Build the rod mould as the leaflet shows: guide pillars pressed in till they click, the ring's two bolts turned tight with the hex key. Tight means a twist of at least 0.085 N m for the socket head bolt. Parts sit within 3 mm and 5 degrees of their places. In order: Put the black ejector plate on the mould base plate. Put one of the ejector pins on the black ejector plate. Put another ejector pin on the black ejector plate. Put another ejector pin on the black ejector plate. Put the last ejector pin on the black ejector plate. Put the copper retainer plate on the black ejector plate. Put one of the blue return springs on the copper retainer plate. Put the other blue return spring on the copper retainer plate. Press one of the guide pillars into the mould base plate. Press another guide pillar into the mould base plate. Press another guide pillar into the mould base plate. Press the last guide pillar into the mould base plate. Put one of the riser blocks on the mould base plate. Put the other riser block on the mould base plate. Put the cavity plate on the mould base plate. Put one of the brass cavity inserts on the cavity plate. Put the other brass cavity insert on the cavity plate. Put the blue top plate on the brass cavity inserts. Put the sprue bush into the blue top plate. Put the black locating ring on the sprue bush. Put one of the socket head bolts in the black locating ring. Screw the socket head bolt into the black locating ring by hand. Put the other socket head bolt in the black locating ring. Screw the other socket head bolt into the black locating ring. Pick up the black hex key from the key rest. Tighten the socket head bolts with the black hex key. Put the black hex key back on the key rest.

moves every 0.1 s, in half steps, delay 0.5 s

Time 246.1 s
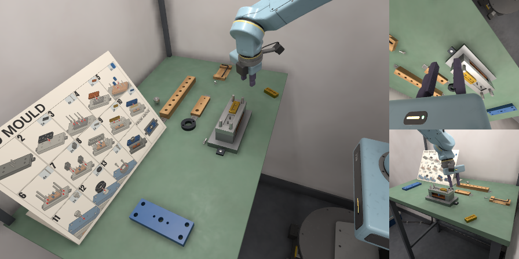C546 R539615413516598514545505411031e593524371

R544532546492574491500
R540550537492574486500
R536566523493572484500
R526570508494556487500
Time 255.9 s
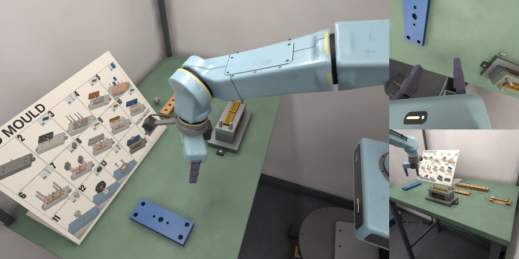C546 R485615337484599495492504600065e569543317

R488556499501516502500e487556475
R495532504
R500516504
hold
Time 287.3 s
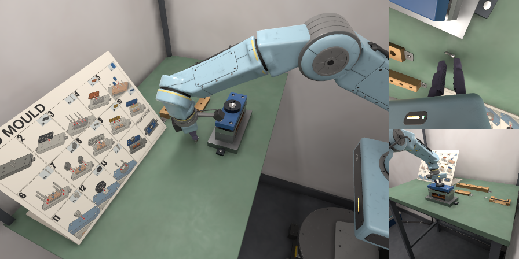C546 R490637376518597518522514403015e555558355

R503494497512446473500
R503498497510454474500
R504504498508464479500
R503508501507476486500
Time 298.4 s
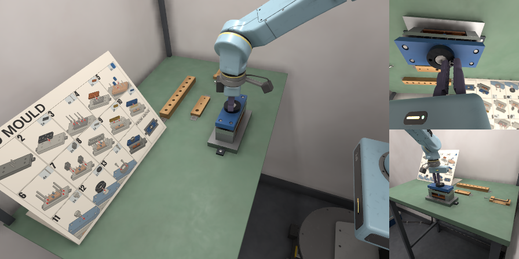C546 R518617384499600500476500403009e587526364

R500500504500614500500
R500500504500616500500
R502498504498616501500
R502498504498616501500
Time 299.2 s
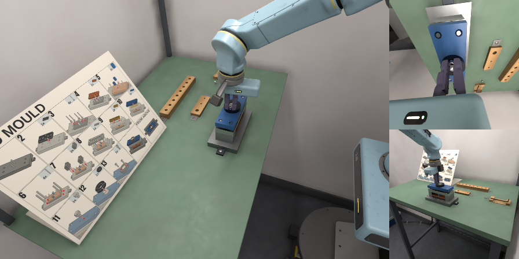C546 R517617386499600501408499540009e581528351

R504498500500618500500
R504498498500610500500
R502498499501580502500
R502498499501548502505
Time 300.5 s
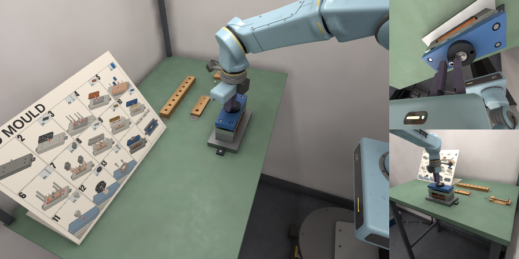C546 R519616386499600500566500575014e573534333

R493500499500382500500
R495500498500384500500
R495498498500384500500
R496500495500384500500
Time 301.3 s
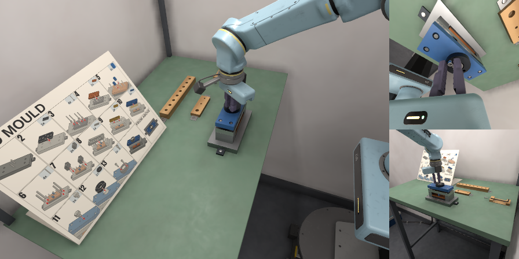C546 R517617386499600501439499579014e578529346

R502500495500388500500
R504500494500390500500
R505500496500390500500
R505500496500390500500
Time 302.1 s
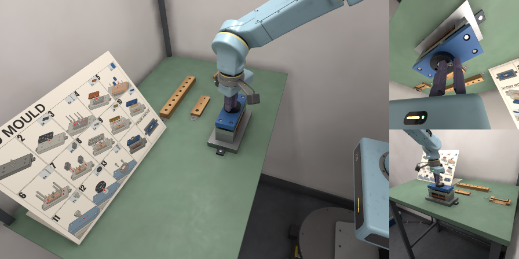C546 R517617384499600500434500425014e584527360

R506500504500392500500
R504500505500392500500
R503500503500394500500
R502500505500394500500
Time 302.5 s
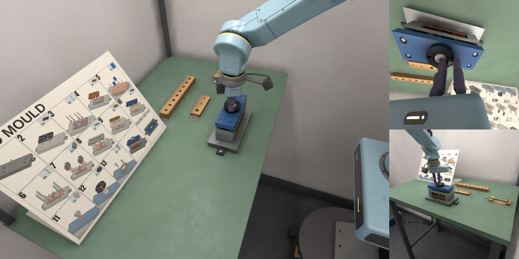C546 R518617384500600501513501401014e587526366

R501500506500394500500
R501500506500396500500
R501500506500396500500
R498500505500394500500
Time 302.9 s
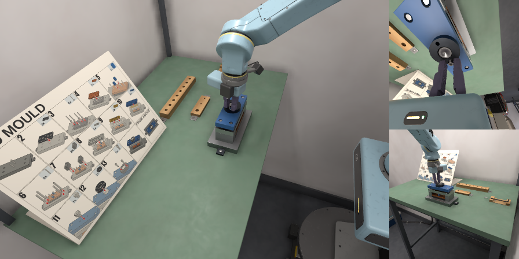C546 R519617384500600501582501443014e589526372

R496500506500398500500
R497500503499422498500
R496500500499454498495
R497500499500478500500
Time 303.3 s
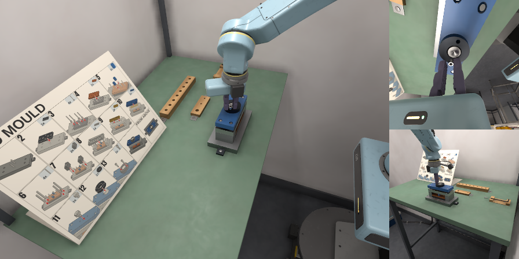C546 R519617385500600501598500520014e591528379

hold
R500500500500500500497
hold
hold
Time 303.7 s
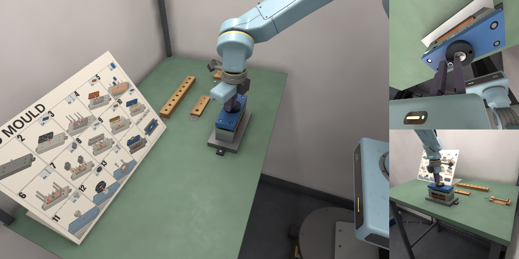C546 R519617386500600501565499576014e592530385

hold
hold
R502500499500544500500
R503500497500590500500
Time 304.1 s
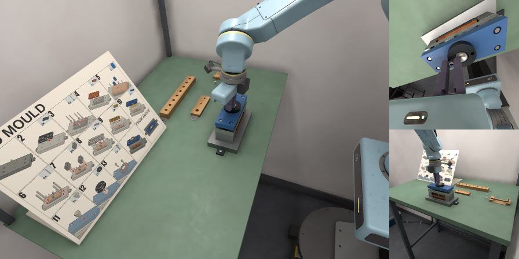C546 R518617386500600501560499580009e592531385

R503500497500606500500
R502500495500606500500
R500500496500604500500
R500500496500606500500
R498500496500606500500
R498500495500608500500
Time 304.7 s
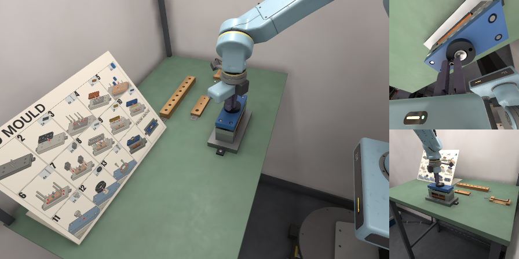C546 R519617386500600501583500556009e592530383

R496500495500610500500
R497500497500610500500
R495500498500610500500
R495500498500610500500
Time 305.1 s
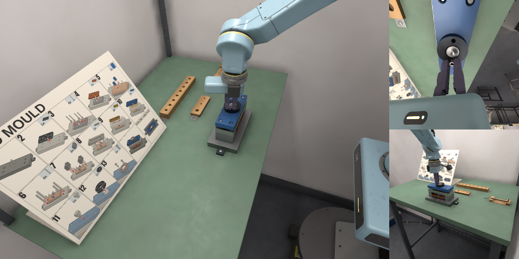C546 R519617385500600500597500477009e590527376

R496500500500610500500
R494500501500610500500
R495500502500610500500
R495500502500610500500
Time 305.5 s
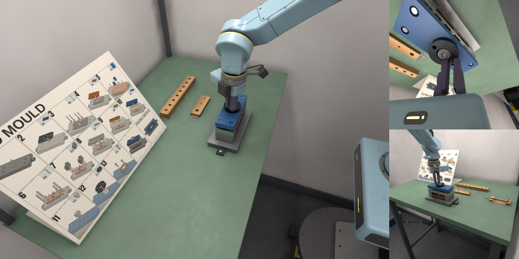C546 R519617384499600500549500413009e588526369

R495500504500610500500
R495500504500612500500e489504479
R498500505500614500500
R498500505500616500500
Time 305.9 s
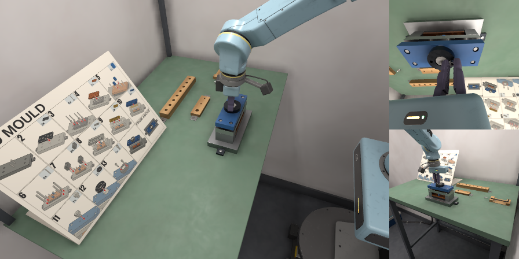C546 R518617384499600500466500406009e586526363

R500500504498616501500
R501500506498616501500
R502500505500614500500
R502500504500614500500
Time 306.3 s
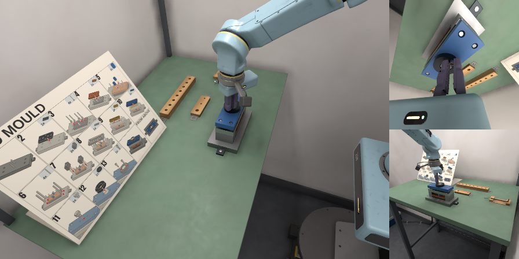C546 R517617385499600501407500464009e583527357

R503500503500616500500
R503500503500616500500
R505500502500614500500
R504500500500616500500
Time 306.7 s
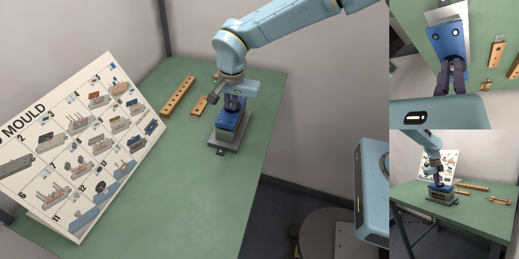C546 R517617386499600500413499550009e580528351

R504500498501610502500
R502498499501582502500
R502498499500546500505
R500498500500522500500
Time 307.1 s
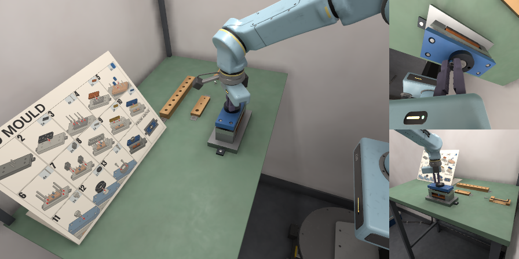C546 R518617386500600500484499599009e577530343

hold
hold
hold
hold
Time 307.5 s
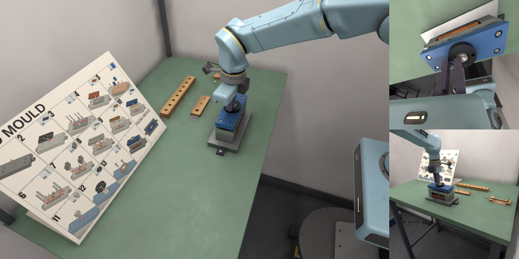C546 R518617386499600500558500581009e574534335

R499502503500450500500
R497502503500400500500
R495500504500384500500
R495500502500384500500
R494500501500384500500
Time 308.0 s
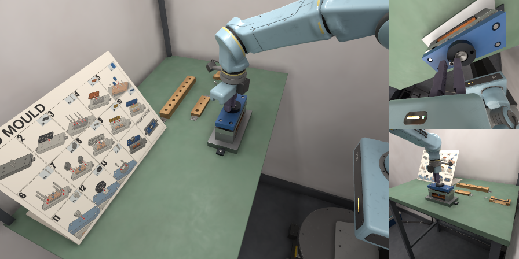C546 R519616386500600500566500575014e573534334

R495500498500386500500
R494498496500384500500
R496500495500384500500
R498500495500384500500
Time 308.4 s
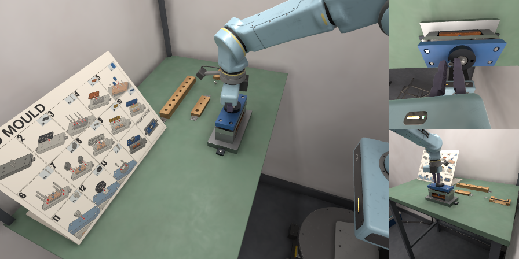C546 R518617387500600501512499599014e576531340

R499500494502384499500
R499500494502386499500
R499500494499384498500
R502500495499388498500
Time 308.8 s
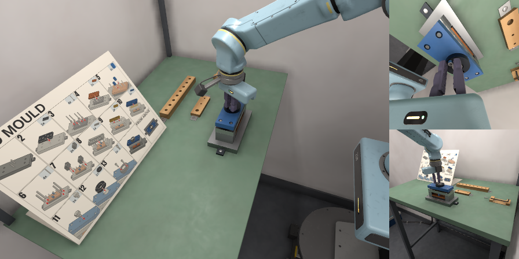C546 R517617386499600501430499572014e579529348

R504500494500390500500
R504500494500390500500
R505500498500390500500
R506500499500390500500
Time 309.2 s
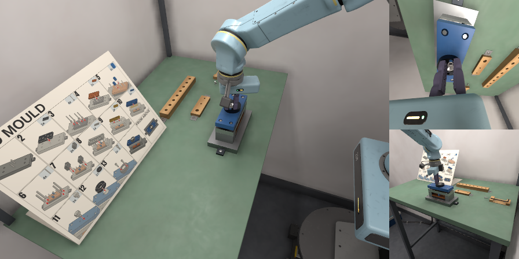C546 R516617385499600501400499491014e582527355

R506500499501390502500
R506500499501390502500
R507500501502390499500
R506500504502390499500
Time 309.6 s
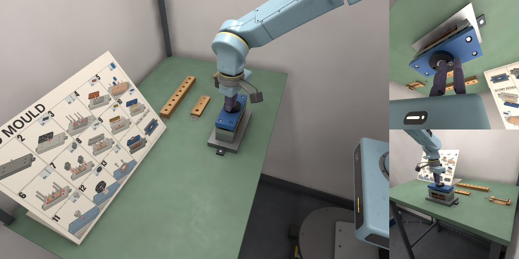C546 R517617384500600500442500418014e585527361

R504500505500394500500
R504500505500394500500
R502500505500396500500
R501500506500396500500
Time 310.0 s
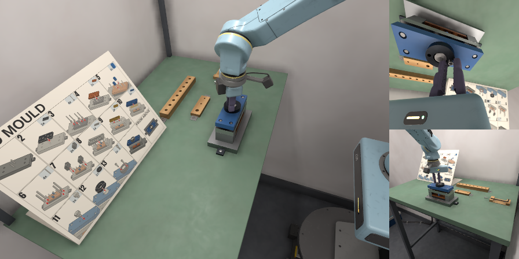C546 R518617384499600501523501403014e588526368

R501500506500396500500
R500500504500394500500
R498500505500394500500
R496500506500398500500
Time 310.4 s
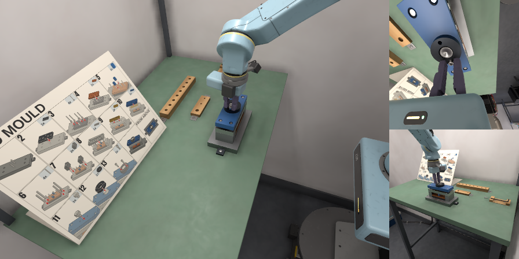C546 R519617384499600501587501451014e590527374

R497500503499422498500
R496500502500452500495
R497500499500476500500
hold
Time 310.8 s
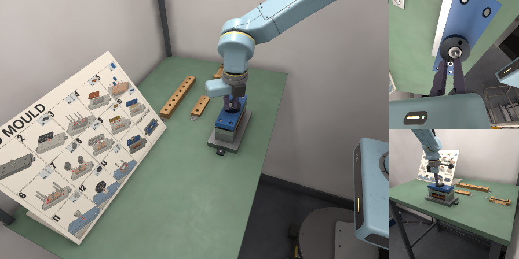C546 R519617386499600501595500530014e592528381

R500500500500500500497
hold
hold
hold
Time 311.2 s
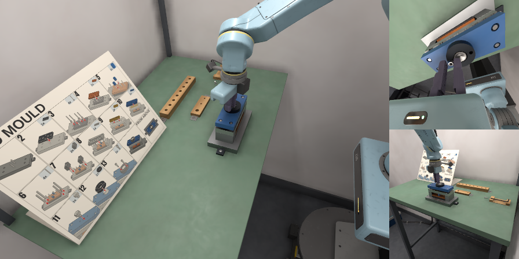C546 R519617386499600501563500578014e592531385

hold
R502502499500546500500
R503502497500590500500
R503502497500606500500
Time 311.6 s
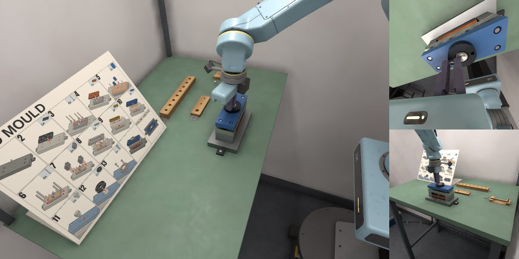C546 R519617386499600501560500580008e592531386

R500502496500606500500
R500502496500606500500
R500502496500604500500
R498502496500606500500
R498502495500608500500
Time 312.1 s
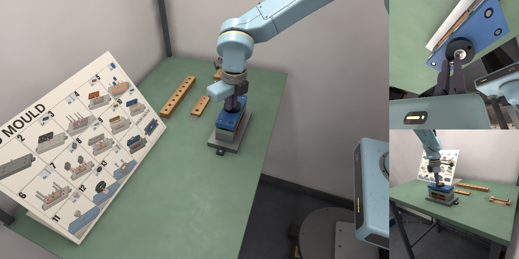C546 R519617386499600501588500547008e592530383

R496502495500610500500
R496502495500610500500
R495502498500610500500
R495502498500610500500
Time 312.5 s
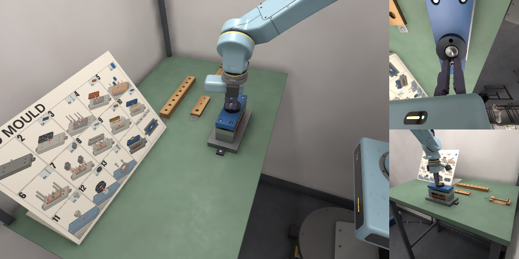C546 R519617385499600501595501468008e590527376

R493502499500610500500
R494500501498610501500
R494500501498610501500
R495500502500610500500
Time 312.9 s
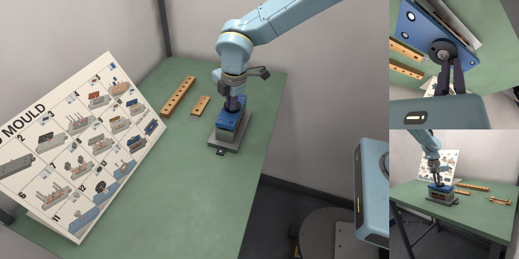C546 R519617384499600501539501408008e588526369

R495500502500610500500e489504479
R495500504500614500500
R496500506500614500500
R498500505500614500500
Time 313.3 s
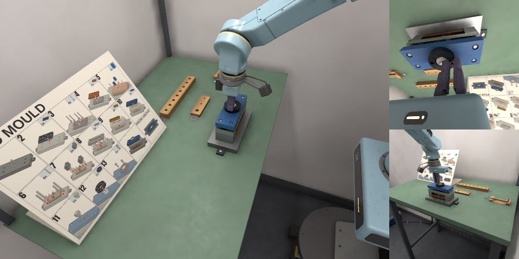C546 R518616384499600500457500410008e586526363

R498500505498616501500
R501500506498618501500
R501500506500616500500
R502500505500616500500
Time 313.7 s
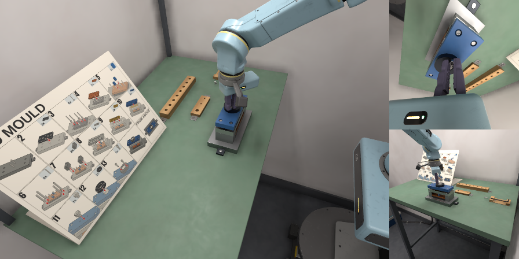C546 R517616385499600501403500474008e584527358

R502500504500616500500
R503500503500616500500
R503500503500616500500
R504500500500614500500
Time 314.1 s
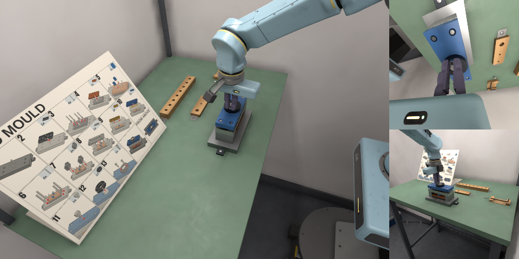C546 R517616386499600500419500559008e581528351

R504500500500612500500
R502500499500582500500
R502500499503546501506
R500500500503520501500
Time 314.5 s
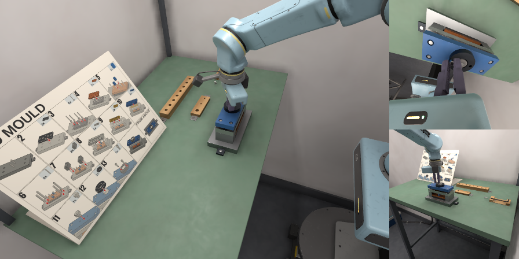C546 R518616386500600500495500600008e577530343

R500500500500506500500
hold
hold
hold
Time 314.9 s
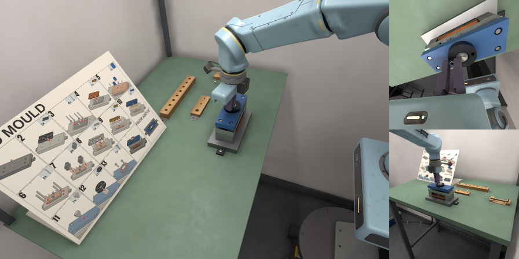C546 R518616386500600500561500579008e574534335

R499500503500452500500
R498500505500404500500
R495500504500390500500
R494500501500390500500
R494500501500388500500
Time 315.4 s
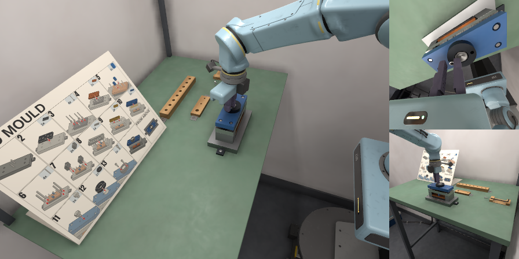C546 R519616386499600500566500575014e573534334

R496500500500390500500
R494500496500390500500
R496500495500388500500
R498500495500388500500
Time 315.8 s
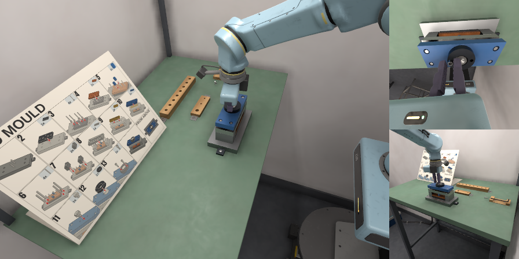C546 R518617387499600500515500599014e576531340

R498500495500388500500
R498500495502388499500
R499500494502390499500
R503500492500390500500
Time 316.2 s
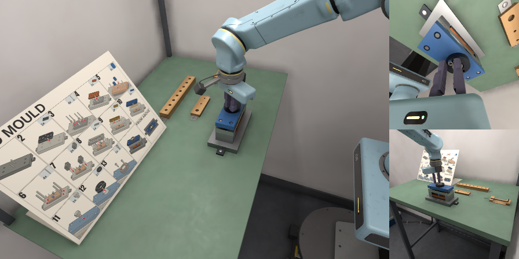C546 R517617386499600500435499576014e579529348

R504500494500388500500
R505500496500388500500
R505500496500390500500
R505500498500390500500
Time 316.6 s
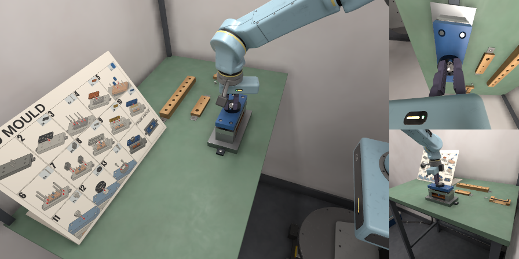C546 R516617385499600501400499500014e582528355

R506500499500388500500
R506500499500388500500
R505500502502390499500
R505500502502390499500
